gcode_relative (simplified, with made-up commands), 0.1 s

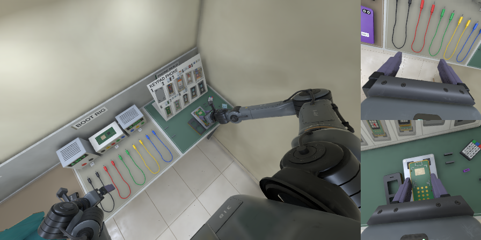R 422 -433 41, 59 0 -81, 1 -100 0, 50. L 370 269 227, 12 -10 -99, 9 -99 11, 94. Base. Head -40 66. Camera 206 -38 891, 31 -26 -91, -64 -77 0

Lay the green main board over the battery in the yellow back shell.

T1 G91 G1 X0.1 Y0.1 Z-0.6 A0.0 B0.0 C0.0 S47.4
